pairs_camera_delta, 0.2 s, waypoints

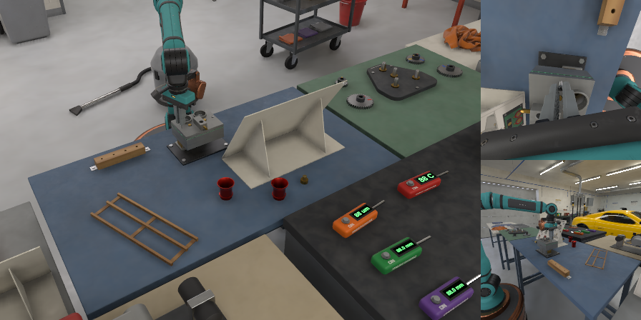R -208 -138 1595, -1 78 62, -80 -38 47, 8. Base. Camera 1030, 0 -78 -62

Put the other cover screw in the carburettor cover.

position x=+0 y=+5 z=+5 grip=-8 | base forward=+0 left=+0 turn_left=+0.0
